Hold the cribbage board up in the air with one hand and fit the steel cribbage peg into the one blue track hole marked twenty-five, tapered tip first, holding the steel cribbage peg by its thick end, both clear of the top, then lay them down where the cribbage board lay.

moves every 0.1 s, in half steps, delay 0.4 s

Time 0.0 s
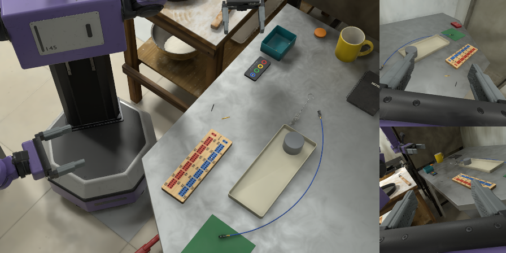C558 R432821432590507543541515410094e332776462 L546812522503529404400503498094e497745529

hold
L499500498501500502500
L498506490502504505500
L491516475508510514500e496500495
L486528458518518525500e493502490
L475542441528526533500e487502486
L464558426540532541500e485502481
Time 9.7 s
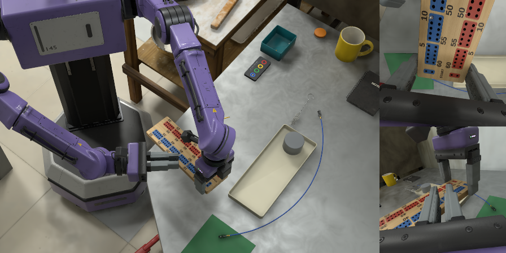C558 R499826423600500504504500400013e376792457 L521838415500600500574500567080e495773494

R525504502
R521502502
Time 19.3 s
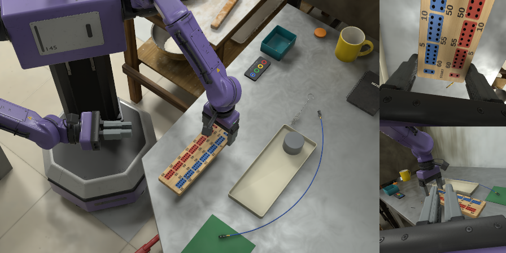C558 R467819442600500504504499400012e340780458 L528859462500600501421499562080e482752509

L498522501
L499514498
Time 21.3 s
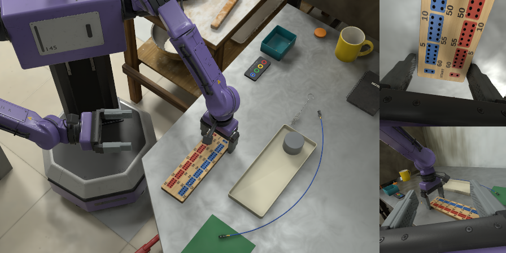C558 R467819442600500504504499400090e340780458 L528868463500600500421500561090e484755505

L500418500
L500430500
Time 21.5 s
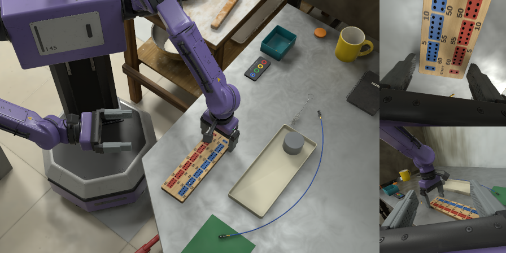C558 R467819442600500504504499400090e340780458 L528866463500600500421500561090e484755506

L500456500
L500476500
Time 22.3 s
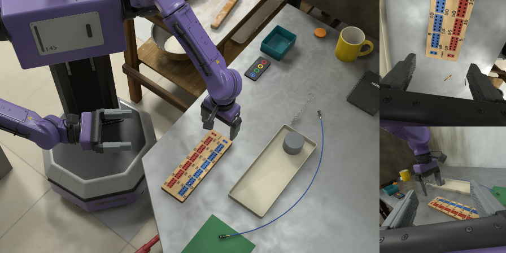C558 R467819442600500504504499400090e340780458 L528849462500600500421500561090e479748513

hold
hold
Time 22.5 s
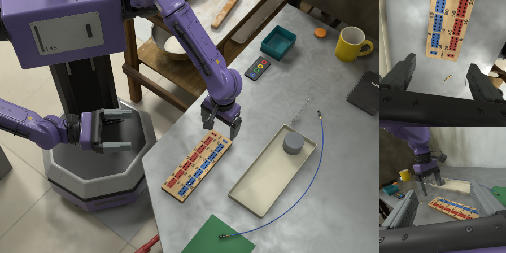C558 R467819442600500504504499400090e340780458 L528849463500600500421500561090e479748513

hold
hold
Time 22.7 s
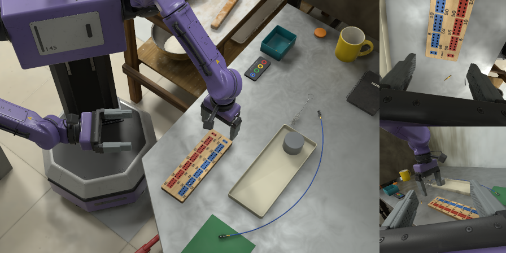C558 R467819442600500504504499400090e340780458 L528849463500600500421500561090e479748513

hold
hold
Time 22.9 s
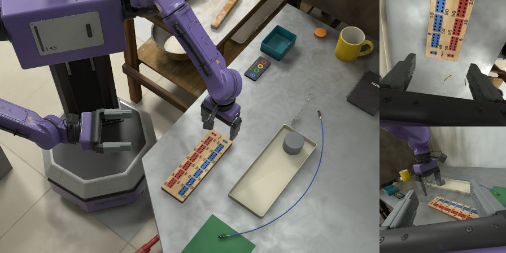C558 R467819442600500504504499400090e340780458 L528849462500600500421500561090e479748513

done
